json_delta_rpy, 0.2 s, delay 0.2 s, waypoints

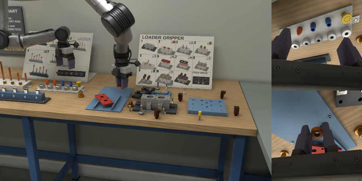R 283 -360 67, 0 0 -100, -1 -100 0, 24. L 200 -11 125, 0 0 -100, 0 -100 0, 94. Base. Camera -744 -1335 573, 71 61 -36, 65 -76 0

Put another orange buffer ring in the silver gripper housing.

{"right": {"position": {"x": -6.3, "y": -119.7, "z": 23.9}, "rotation": {"roll": 0.6, "pitch": -0.1, "yaw": -0.4}, "grip": 0.01}, "left": {"position": {"x": 0.0, "y": 0.0, "z": 0.2}}, "base": {"forward": -0.3, "left": 0.2, "turn_left": 0.0}}
